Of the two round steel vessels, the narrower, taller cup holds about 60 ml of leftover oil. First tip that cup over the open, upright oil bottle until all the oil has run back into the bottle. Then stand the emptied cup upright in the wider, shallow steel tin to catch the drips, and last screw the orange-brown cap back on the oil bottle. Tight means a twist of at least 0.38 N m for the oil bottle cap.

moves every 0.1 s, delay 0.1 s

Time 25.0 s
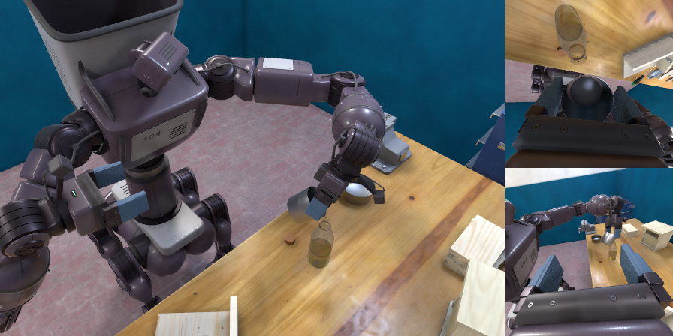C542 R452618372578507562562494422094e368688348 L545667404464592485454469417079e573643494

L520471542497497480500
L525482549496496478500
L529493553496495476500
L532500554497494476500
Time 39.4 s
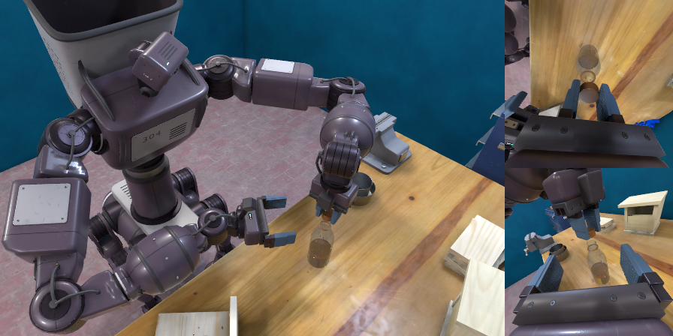C542 R528675399599505516516508402094e410678343 L552674402499600500581501441029e571643485

R499528501493504509500e506495499
R499521500495502507500e505496500
R499513500497501505500e503497500
R499507500
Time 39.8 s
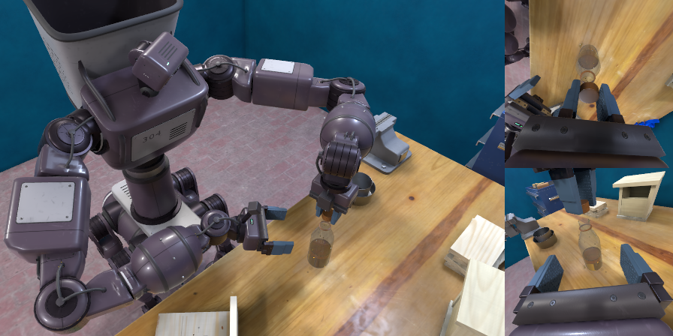C542 R528686400598517510510501401094e413676343 L552674402499600500581501441029e571643485

R500502500
hold
hold
hold
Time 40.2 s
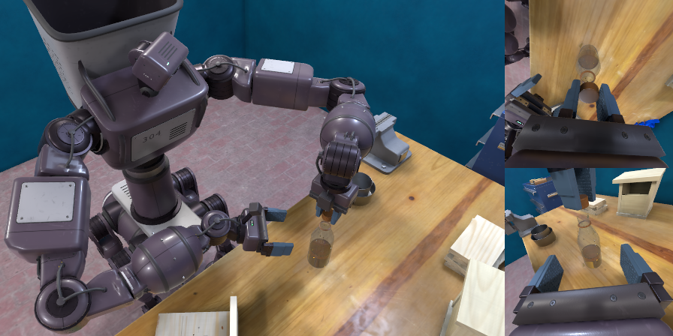C542 R528687400598519510510500401094e413676343 L552675402499600500581501441029e571643485

R503505501
R507511502499501501500
R514520503
R521526504
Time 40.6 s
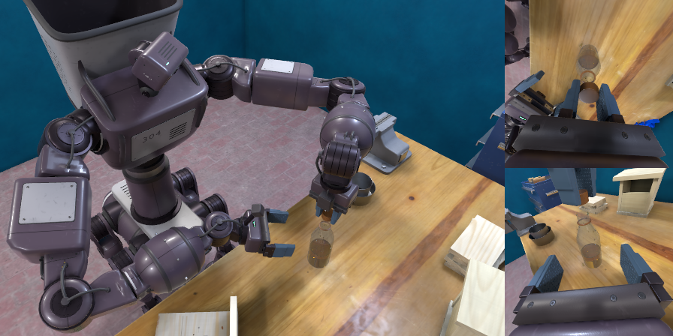C542 R530690400598520509509500400094e414678344 L552675402499600500581501441029e571643485

R527531505
R531529505
R533524504
R532518504
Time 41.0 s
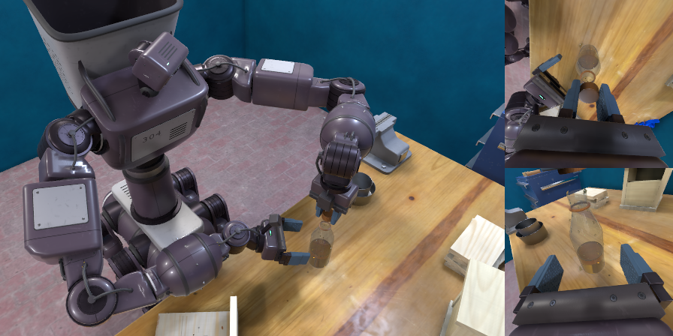C542 R541701402598520509509500400094e422686350 L552675402499600500581501441029e571643485

R528511503
R522507501
R514503500
R508502500
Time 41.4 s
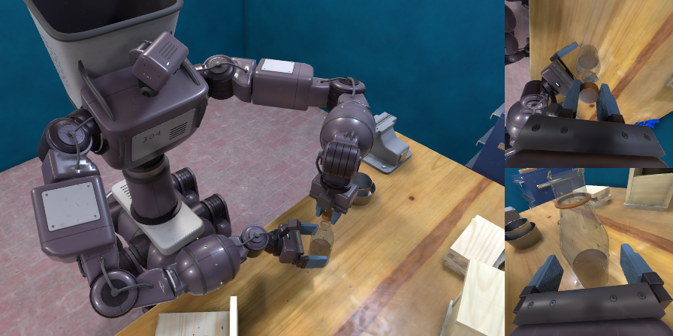C542 R551705403598520509509500400094e430689356 L552675402499600500581501441029e571643485

hold
hold
hold
R500500500500500500460
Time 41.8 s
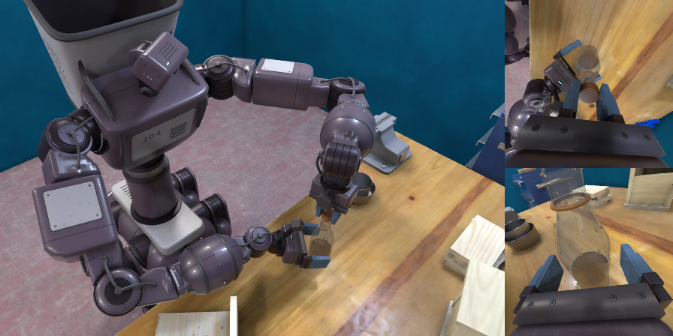C542 R553706403598520509509500400094e432689357 L552675402499600500581501441029e571643485

R500500500500500500460
R500500500500500500460
hold
R500500500500500500464
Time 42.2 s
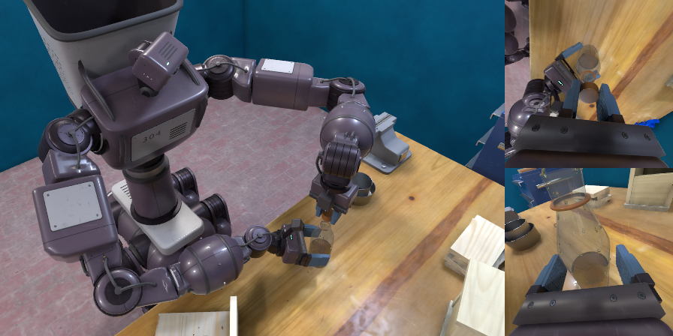C542 R553706403598520509509500400074e432689357 L552675402499600500581501441029e571643485

hold
hold
hold
hold
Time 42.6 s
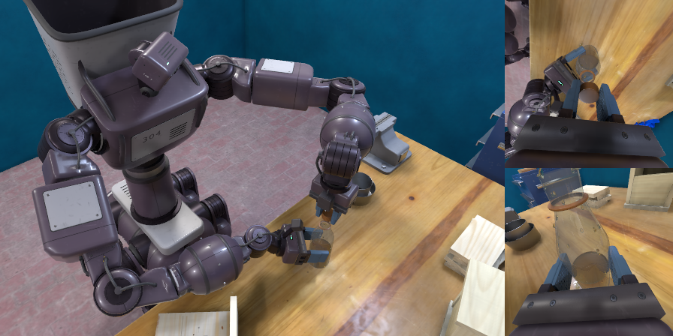C542 R553706403598520509509500400059e432689357 L552675402499600500581501441029e571643485

hold
hold
hold
hold
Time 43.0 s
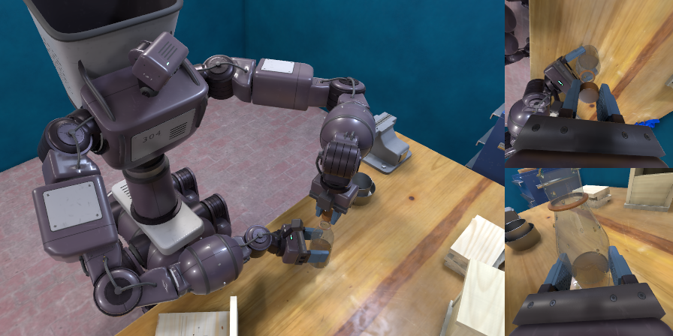C542 R553706403598520509509500400059e432689357 L552675402499600500581501441029e571643485

L498505501499500499500
L497509502
L498511502
L500510501
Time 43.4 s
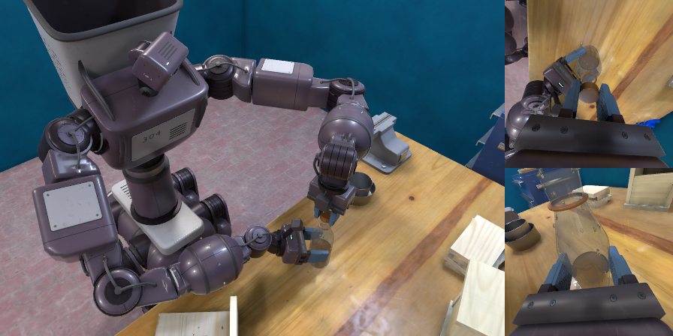C542 R553706403598520509509500400059e432689357 L551676402500600500581500441029e571644486

L500510500
L500509500
L500507500
L500506500
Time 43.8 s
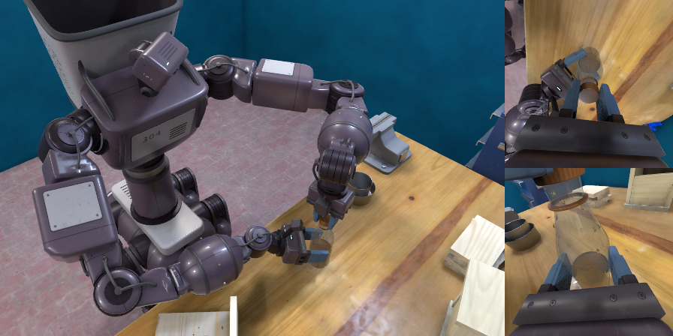C542 R553706403598520509509500400059e432689357 L551681402500600500581500441029e571646486

L500504500
hold
hold
hold
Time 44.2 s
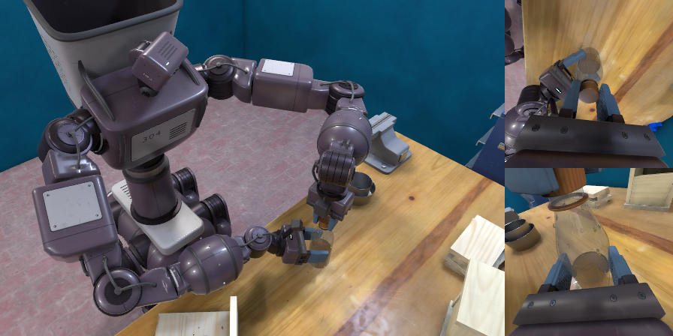C542 R553706403598519509509500400059e432689357 L551682402500600499581499441029e571646486

L500502500
L500503500
L500503500500508500500
L500503500500519500500
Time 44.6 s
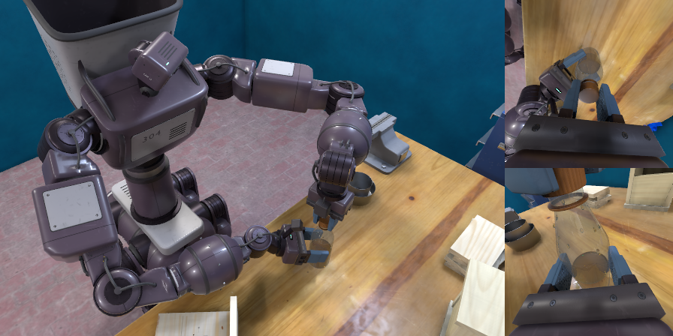C542 R553706403598519509509500400059e432689357 L551682402500600499581499441029e571646486

L500504500501529500500
L500504501501536500500
L499503501500540500500
L500503501501541501500
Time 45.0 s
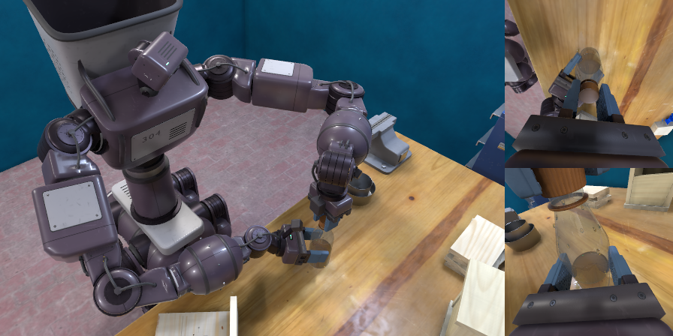C542 R553706403598519509509500400059e432689357 L551682402501600499550499413029e571646486

L499503501501541501500
L499504501501541501500
L499503501501541501500
L500503501502541501500
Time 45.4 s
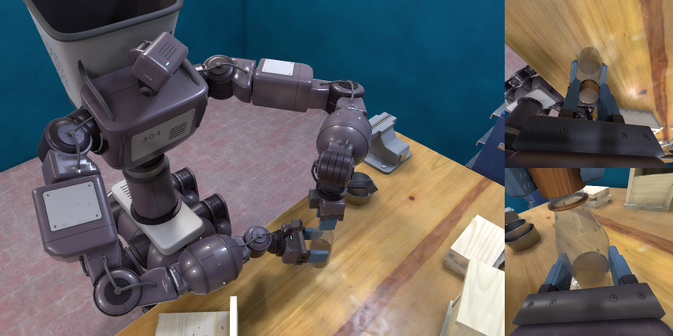C542 R553706403598519509509500400059e432689357 L551682402501600498495498400029e571646487

L500504501502541501500
L499504502501541501500
L500504502501541500500
L500504501502541500500
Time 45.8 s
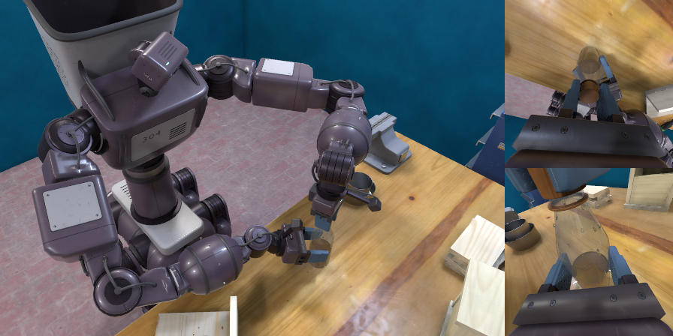C542 R553706403598519509509500400059e432689357 L551682403501600498442499418029e571646487

L500504501502541500500
L500504501502541501500
L500504502502541501500
L500505501502541500500
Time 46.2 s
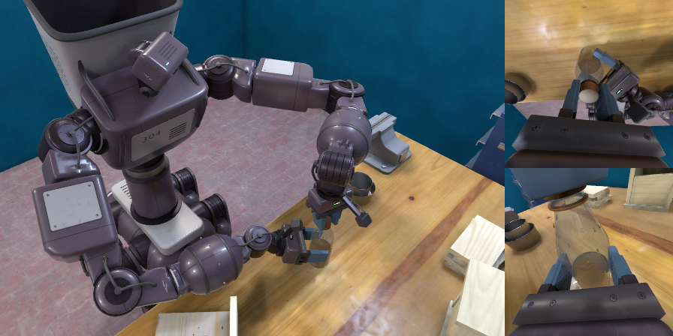C542 R553706403598520509509500400059e432689357 L551682402501600499408500462029e571646487

R500500500 L500505501501541500500
L500505501501541501500
L501505502501540501500
L501505501502540501500
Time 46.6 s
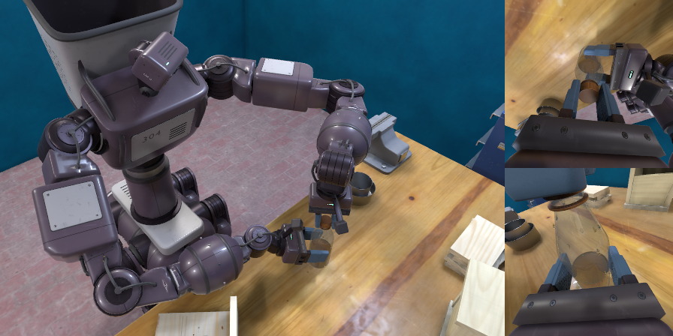C542 R553706403598520509509500400059e432689357 L551682402501600498402501517029e571646487

L500505501502541501500
L500505501502541501500
L500505502502541501500
L501505502502541501500
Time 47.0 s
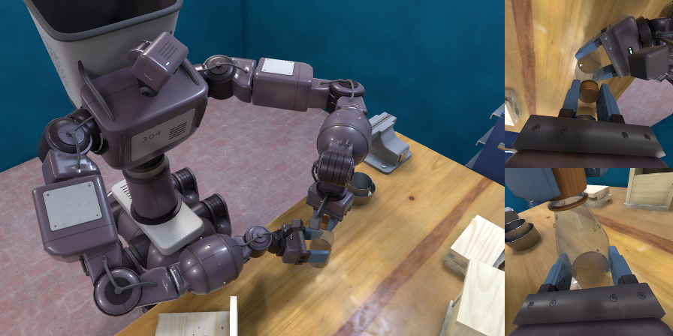C542 R553706403598520509509500400059e432689357 L551682402501600498426502567029e571645487

L501506502502541501500
L501506501502541501500
L500505501502541500500
L500505501503540500500
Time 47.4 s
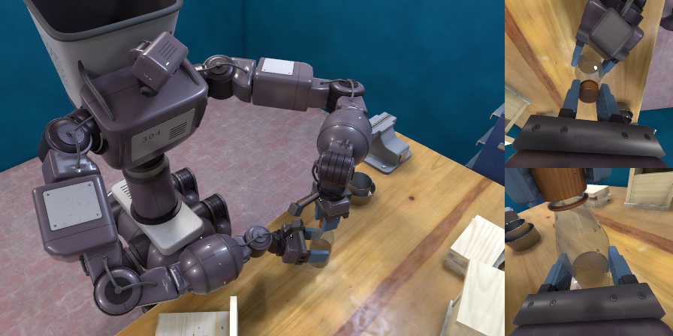C542 R553706403598520509509501400059e432688357 L551682402501600498474503596029e571645487

R500500500499499499500 L501505502503539500500
L501505502503538501500
L501505502502535500500
L501505501502531500500
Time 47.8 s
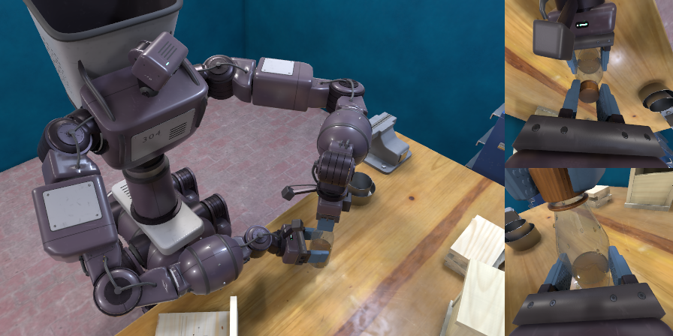C542 R553706403598520509509501400059e432689357 L551682402500600498526502596029e571645487

L501505501502524500500
L501505501502514500500
hold
hold
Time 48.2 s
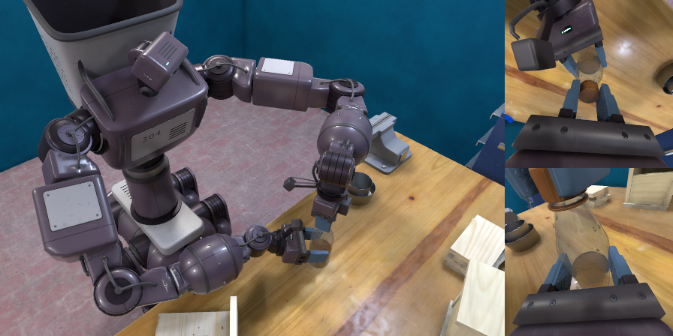C542 R553706403598520508508501400059e432689357 L551682402500600498549502587029e571645487

L501500500500500500500
hold
hold
L500501500
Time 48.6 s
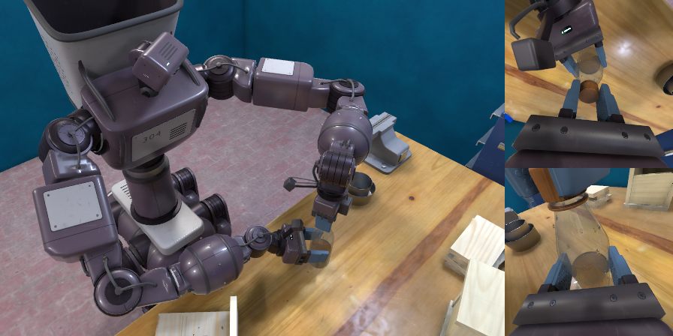C542 R553706403598520509509500400059e432689357 L551682402500600498548502587029e571645487

R499500501499499500527 L500501500500501500520
hold
hold
R500500501
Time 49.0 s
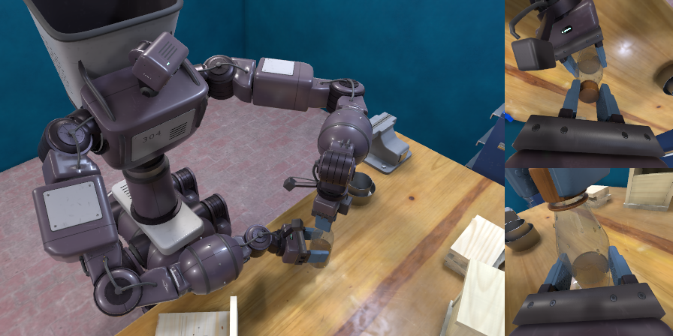C542 R553706403598520509509500400059e432689357 L551682402500600497548503587035e571645487

L500501500501501500500
hold
hold
R497500500 L500498500501501500500
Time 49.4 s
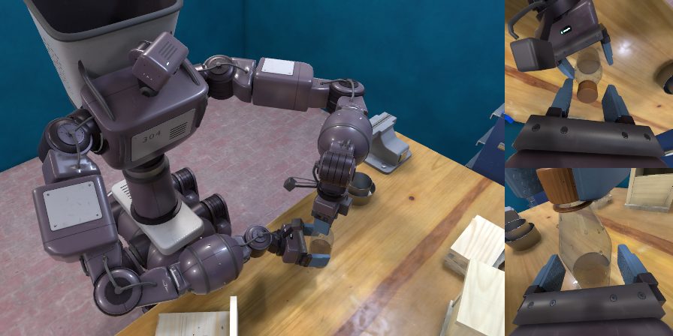C542 R553706403598520509510499400086e432688357 L551683402500600498549502587049e571645487

R493499499 L500494501501502499500
R484497498 L500483500501502499500
R474494498 L500470500
R467489497 L500459499
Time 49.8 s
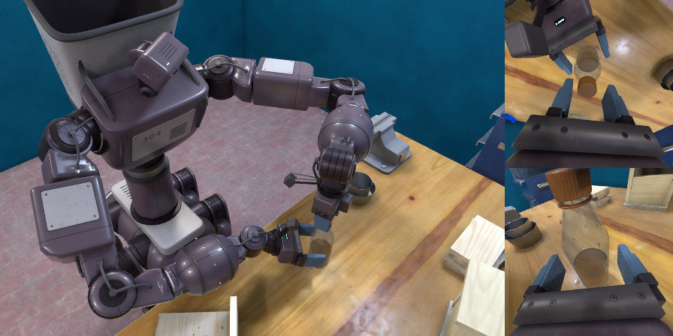C542 R549705403598520509509499400086e430688355 L551678402501600499551501586049e571644486

R465484497 L500457499
R467478497 L500464499
R469474498 L500476499e499482497
R475476499 L500487500e499486499
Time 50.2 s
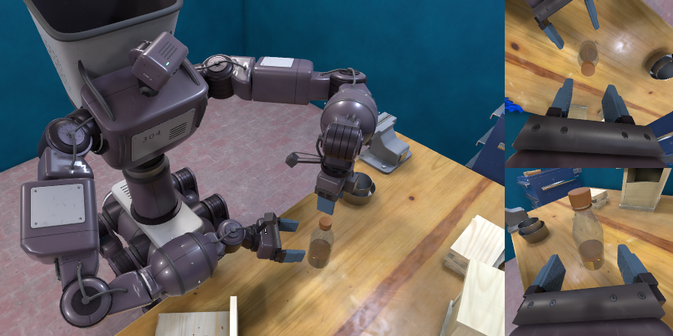C542 R535697402598520509510499400086e419684349 L551662402500600499551501586049e571636485

R483483499
R492490499
hold
R500499500
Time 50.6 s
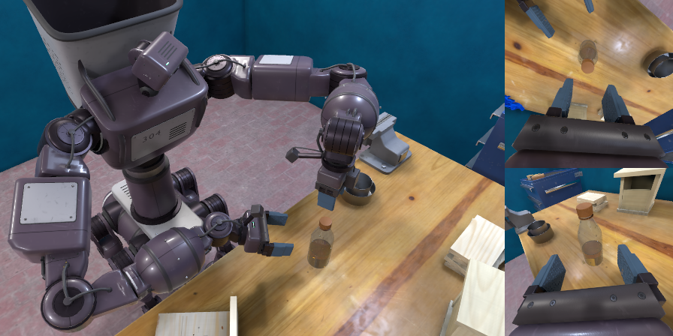C542 R529691401598520509510499400086e414679344 L551660402500600499551500586049e571633485

hold
hold
hold
hold
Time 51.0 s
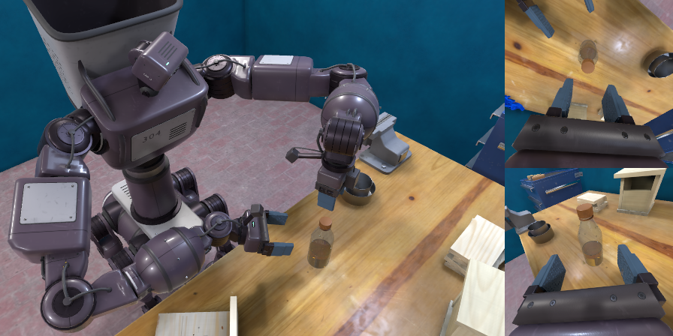C542 R529691401598520509510499400086e414678344 L551660402501600499551500586049e571633485

hold
hold
hold
hold
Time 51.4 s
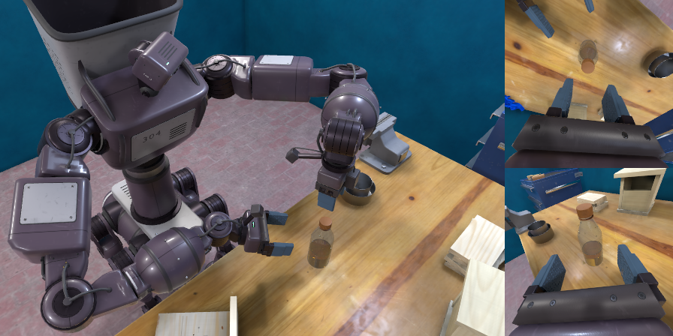C542 R529691401598520509510499400086e414679344 L551660402500600499551500586049e571633485

hold
hold
hold
hold
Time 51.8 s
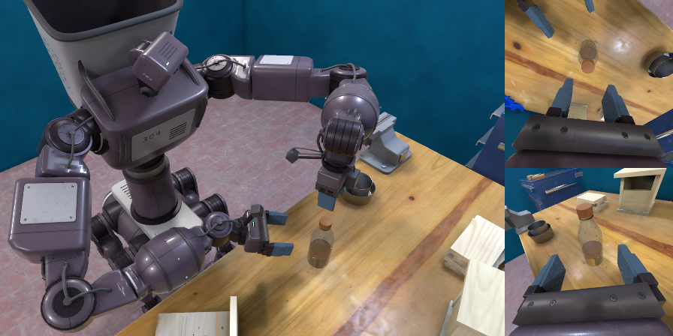C542 R529691401598520509510499400086e414679344 L551660402500600499551500586049e571633485

hold
hold
hold
hold
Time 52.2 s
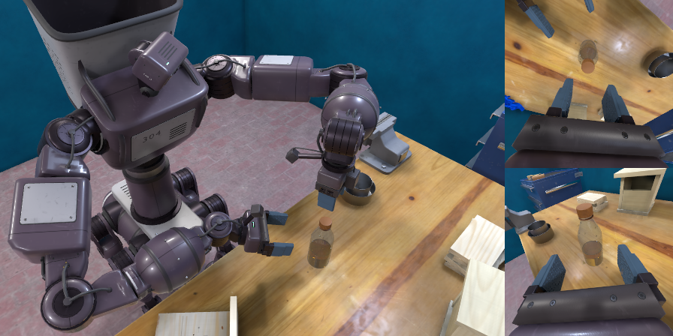C542 R529691401598520509510499400086e414679344 L551660402500600499551500586049e571633485

done
